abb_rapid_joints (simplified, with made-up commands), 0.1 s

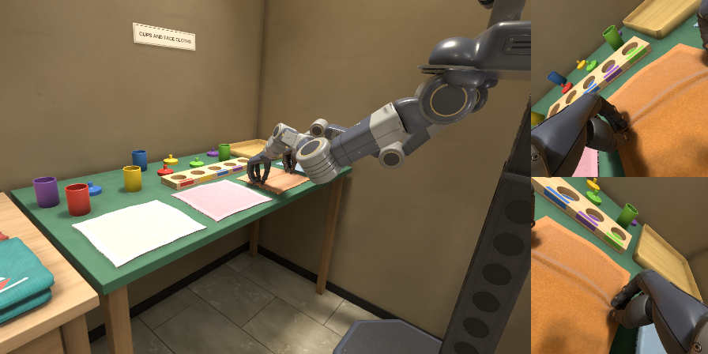R joints -3 43 -16 57 1 -63 19, 665 -92 19, 0 3 -100, 100 0 0, 5, tips 15 32 126, 22 50 126, 4 55 126, -13 49 122, -28 51 109. L joints 21 56 -69 60 29 -57 41, 660 111 19, 1 -4 -100, -100 1 -1, 6, tips 15 -34 125, 21 -54 126, 4 -56 125, -12 -50 122, -28 -51 109. Torso joints 575. Base. Camera -43 961 417, 59 -74 -33, -77 -64 7
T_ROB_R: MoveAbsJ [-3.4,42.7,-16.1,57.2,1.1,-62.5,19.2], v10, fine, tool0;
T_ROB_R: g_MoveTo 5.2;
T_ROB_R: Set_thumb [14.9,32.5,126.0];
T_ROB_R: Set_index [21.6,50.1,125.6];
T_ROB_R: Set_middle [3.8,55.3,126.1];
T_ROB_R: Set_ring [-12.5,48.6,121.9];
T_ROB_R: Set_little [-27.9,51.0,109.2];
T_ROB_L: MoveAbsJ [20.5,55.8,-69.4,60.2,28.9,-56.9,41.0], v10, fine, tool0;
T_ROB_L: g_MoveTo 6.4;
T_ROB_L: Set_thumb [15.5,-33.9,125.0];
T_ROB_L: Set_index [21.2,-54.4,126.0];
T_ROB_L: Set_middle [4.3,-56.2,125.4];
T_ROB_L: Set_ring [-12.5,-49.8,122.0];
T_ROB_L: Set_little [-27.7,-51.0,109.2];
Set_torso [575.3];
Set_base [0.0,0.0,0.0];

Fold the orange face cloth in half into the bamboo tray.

T_ROB_R: MoveAbsJ [-3.5,42.7,-16.1,56.6,1.1,-62.3,19.2], v30, fine, tool0;
T_ROB_R: g_MoveTo 0.0;
T_ROB_R: Set_thumb [15.0,35.1,124.7];
T_ROB_R: Set_index [20.6,48.1,124.6];
T_ROB_R: Set_middle [3.8,48.3,125.1];
T_ROB_R: Set_ring [-12.5,47.2,121.1];
T_ROB_R: Set_little [-27.5,49.2,109.1];
T_ROB_L: MoveAbsJ [20.4,55.7,-69.4,59.6,29.0,-56.7,40.8], v30, fine, tool0;
T_ROB_L: g_MoveTo 0.0;
T_ROB_L: Set_thumb [15.5,-34.9,124.0];
T_ROB_L: Set_index [21.2,-47.4,124.9];
T_ROB_L: Set_middle [4.3,-51.2,125.4];
T_ROB_L: Set_ring [-12.5,-46.6,122.0];
T_ROB_L: Set_little [-28.0,-49.2,109.1];
